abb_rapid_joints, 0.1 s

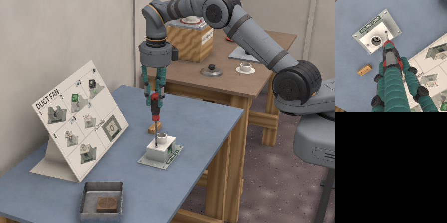R joints -41 53 50 61 -23 81 138, 643 3 1060, 1 0 -100, -13 99 0, 31. Torso joints 875. Base. Camera 2 1384 1792, 35 -82 -45, -91 -40 2
MoveAbsJ [-41.3,53.4,50.4,61.0,-23.2,80.7,137.5], vmax, fine, tool0;
g_MoveTo 31.1;
Set_torso [874.5];
Set_base [0.0,0.0,0.0];

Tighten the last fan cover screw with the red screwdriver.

MoveAbsJ [-38.7,50.3,48.2,65.3,-22.0,78.0,111.0], vmax, fine, tool0;
g_MoveTo 0.0;
